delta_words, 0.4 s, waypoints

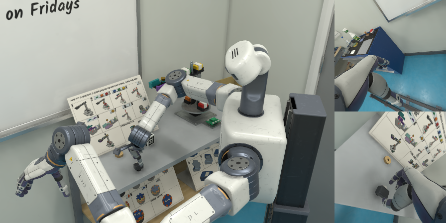R -120 987 1339, 22 97 13, -49 0 87, 27, tips 15 18 124, 16 76 125, 6 44 74, -10 40 66, -22 39 60. L -332 707 813, 0 100 0, 98 0 -19, 96, tips 15 12 123, 21 -106 124, 4 -106 125, -13 -107 122, -28 -104 102. Base. Camera 1039, 1 48 87, 100 -1 0

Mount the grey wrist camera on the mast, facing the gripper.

R right 1 down 20 near 1 tipaway 0 close 6t500501501i500497500m500500500r500500501l501500501 L right 0 B500500500
